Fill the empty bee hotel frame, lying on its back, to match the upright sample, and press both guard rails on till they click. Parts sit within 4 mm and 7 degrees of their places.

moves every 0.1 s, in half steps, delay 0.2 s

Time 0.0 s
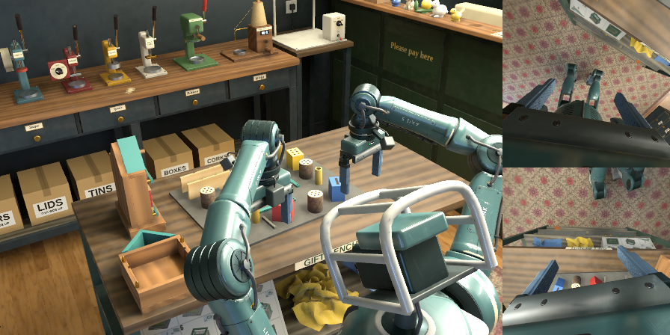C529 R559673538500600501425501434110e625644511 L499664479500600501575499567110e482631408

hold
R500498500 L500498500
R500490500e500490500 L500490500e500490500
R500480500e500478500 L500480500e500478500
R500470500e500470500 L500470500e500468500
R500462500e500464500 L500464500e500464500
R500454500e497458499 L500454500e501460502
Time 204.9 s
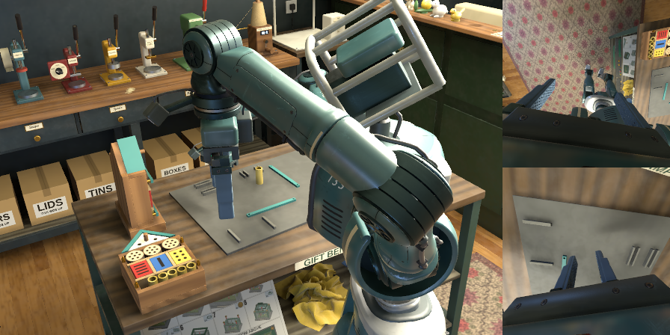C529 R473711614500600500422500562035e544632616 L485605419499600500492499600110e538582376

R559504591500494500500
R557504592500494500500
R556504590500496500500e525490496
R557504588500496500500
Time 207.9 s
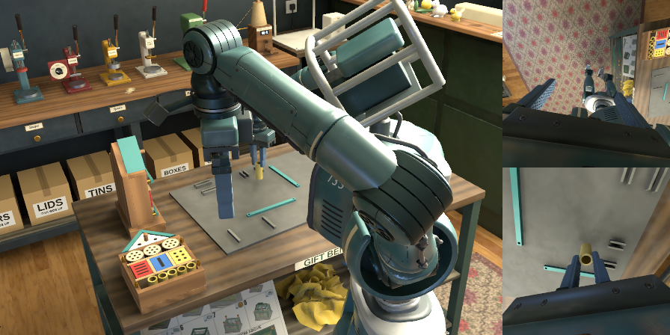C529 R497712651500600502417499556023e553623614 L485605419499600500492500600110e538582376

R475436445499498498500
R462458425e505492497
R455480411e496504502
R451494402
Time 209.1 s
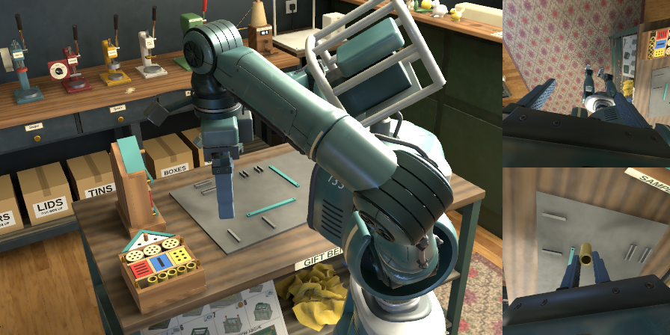C529 R469698596500600501417500556023e540634616 L485605419499600500492500600110e538582376

R448500401
R449500402
R451500402e411564455
R450502400
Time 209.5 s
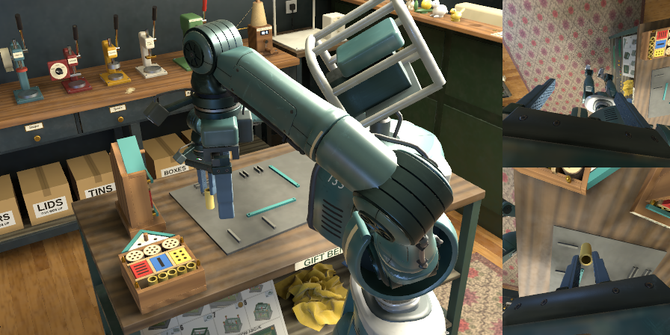C529 R458699574501600501417500555023e521654611 L485605419499600500492500600110e538582376

R450500400501498502500e413534443
R450502400e419510445
R450500400e419494440
R450500400e424488437
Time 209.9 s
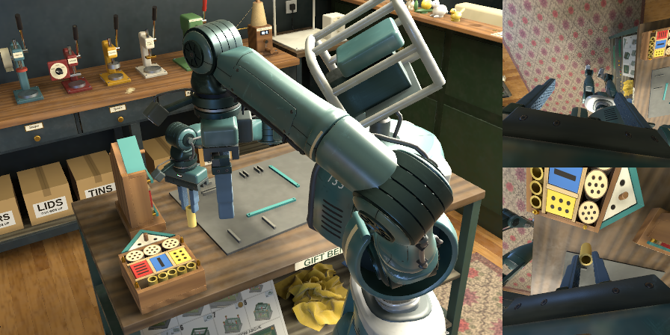C529 R447699553501600501416500555023e502661599 L485605419499600500492500600110e538582376

R450500400e429492430
R451502402e435496423
R451502402e440486420
R449500402e445480416
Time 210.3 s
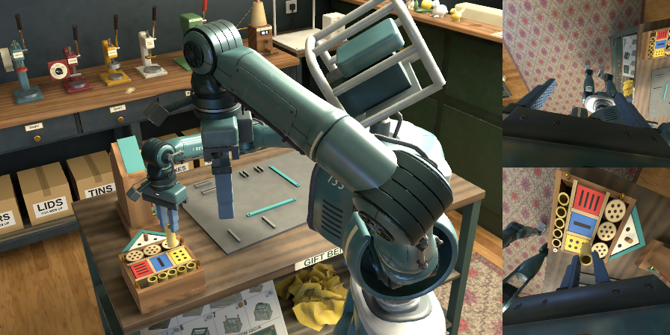C529 R434700528501600501416500555023e485660583 L485605419499600500492500600110e538582376

R453500405499500503500
R462500425
R474500448
R487500475
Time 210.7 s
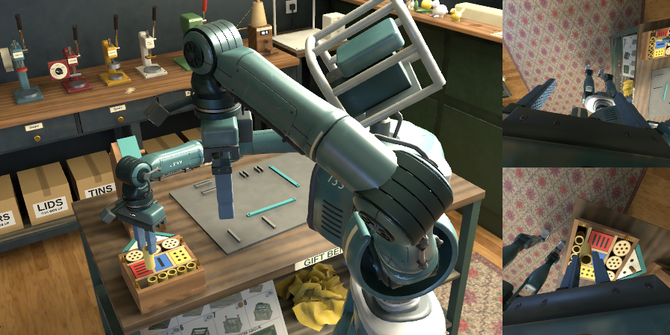C529 R426700511500600501416500555023e475656565 L485605419499600500492500600110e538582376

R496500493
hold
hold
hold
hold
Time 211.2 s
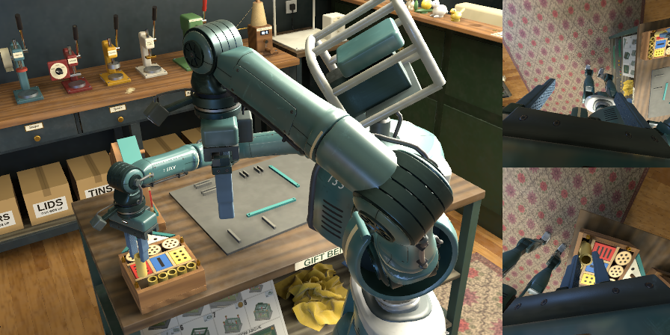C529 R424700508500600501416500555023e474656561 L485605419499600500492500600110e538582376

R499502503
hold
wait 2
R501510497
R501522493497500499500
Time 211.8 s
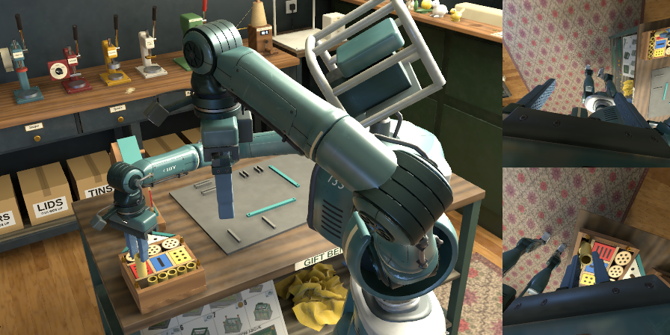C529 R424700508500600501416500555023e474656562 L485605419499600500492500600110e538582376

R499528494
R499526498
R499520503
R500512504
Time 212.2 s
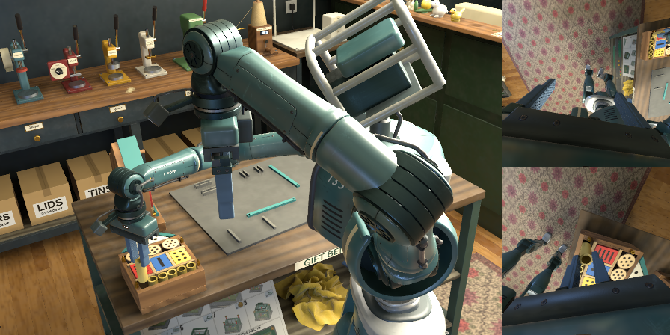C529 R424705507500600499416501555023e474659561 L485605419499600500492500600110e538582376

R500518504
R499528503
R499544503
R503560505
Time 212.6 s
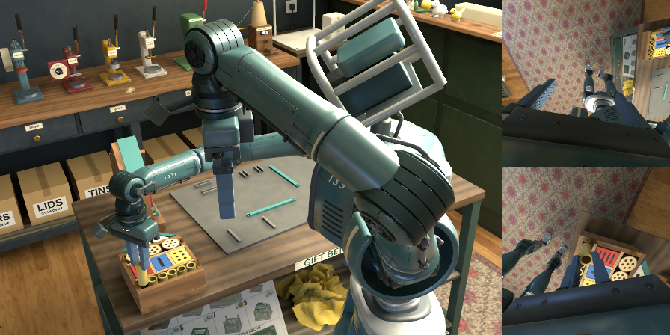C529 R423706507499600498416500555023e475659561 L486605419499600500492499600110e538582376

R502562508
R504566513
R500536509
hold
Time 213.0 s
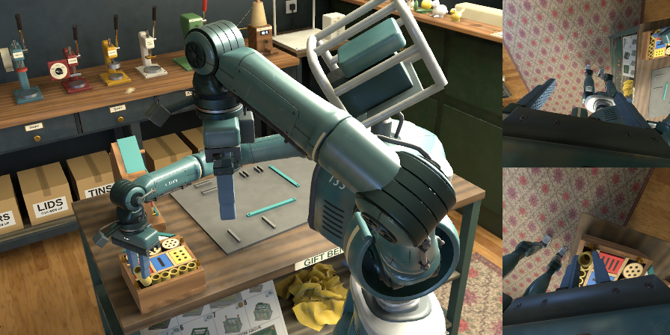C529 R424715506500600498416501554023e476663561 L486605419499600501492499600110e538582376

hold
hold
R497502504
R494492501
